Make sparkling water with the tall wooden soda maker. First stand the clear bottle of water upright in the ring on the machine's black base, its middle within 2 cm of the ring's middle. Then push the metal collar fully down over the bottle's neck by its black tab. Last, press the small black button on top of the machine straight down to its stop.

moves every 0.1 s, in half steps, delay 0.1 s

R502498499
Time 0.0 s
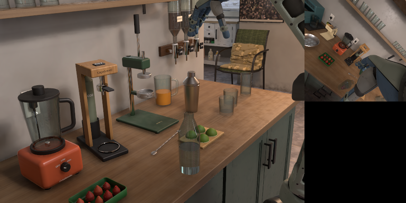C519 R533527456500600500424500565081t513490603i518589604m503590605r489590602l476588586e611569439

R504510512497500504500
R508528532490500507500
R512544552486500512500
R514556569482500517500
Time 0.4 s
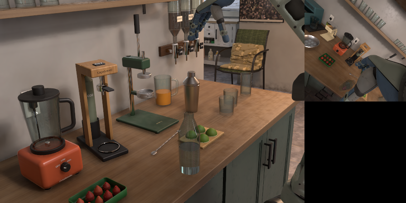C519 R534533462495600494424500565081t513490603i518589604m503590605r489590602l476588586e619570436

R517566579479502520500
R518568581477502521500
R518568581479502520500e550520483
R515568580478500518500e540516490
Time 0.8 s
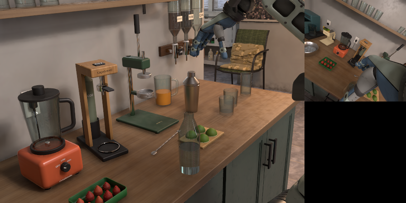C519 R537548479480595477425500566081t513490603i518589604m503590605r489590602l476588586e633575432

R514568578478500518500
R516570582479502520500
R516570582479502520500
R515570580477500521500
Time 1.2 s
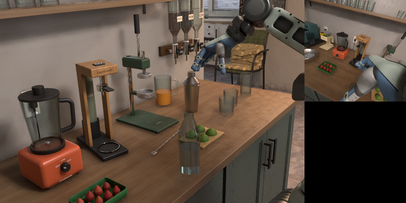C519 R540563496466586462425499566081t513490603i518589604m503590605r489590602l476588586e640576433

R515570576477500521500
R513570572475502522500
R513568568474502523500
R512566561472502524500
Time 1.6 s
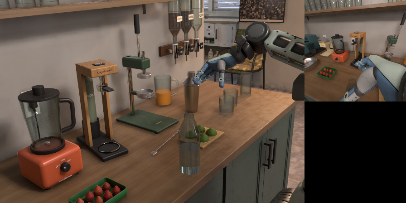C519 R543578512452570447425499567081t513490603i518589604m503590605r489590602l476588586e645576439

R510562553474500523500e503492530
R507562551475500520500
R506568549480502518500
R507580551484502513500
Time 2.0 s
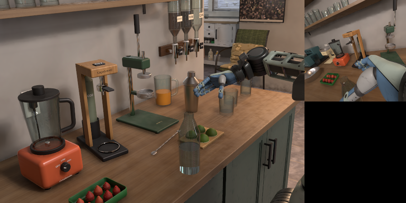C519 R544592523442551436426500567081t513490603i518589604m503590605r489590602l476588586e645574446

R502590546488500511500
R498594535486500512500
R496586518486500512500
R495566503490500510500
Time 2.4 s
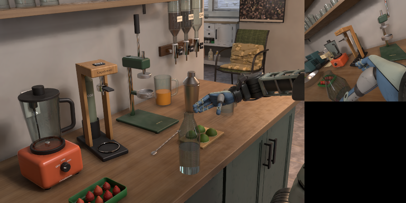C519 R544611531438538432426500567081t513490603i518589604m503590605r489590602l476588586e641571456

R495542496492500506500
R498516496
hold
hold
